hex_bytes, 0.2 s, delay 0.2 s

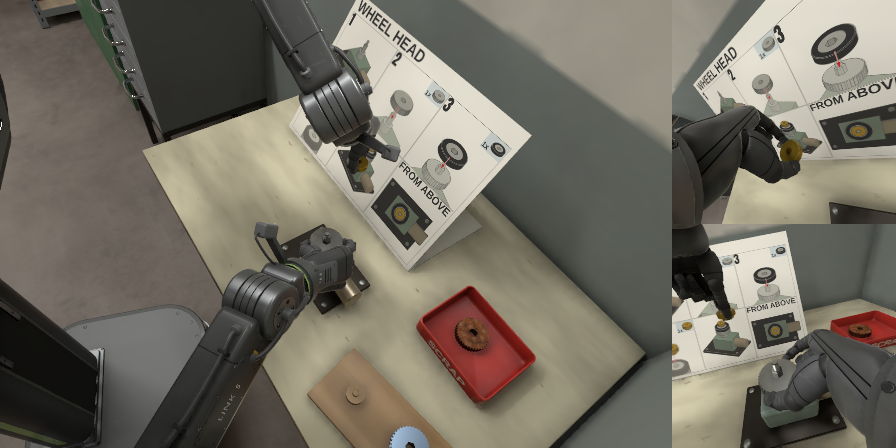R 36 572 355, -8 64 76, 100 0 10, 31, tips 12 10 104, 13 70 105, 5 38 53, -9 36 47, -18 35 43. L 83 505 476, 0 100 0, -42 0 -91, 15, tips 13 -20 104, 13 -57 105, 6 -37 53, -8 -36 47, -18 -35 43. Base. Camera 1458, 7 82 57, 100 -9 0

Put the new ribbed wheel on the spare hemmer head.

8017FD804800800800CBC800800800800800800800800800800800800800800800800800800800800800FEA80C80080A800800800800800800800800800800800800800800800
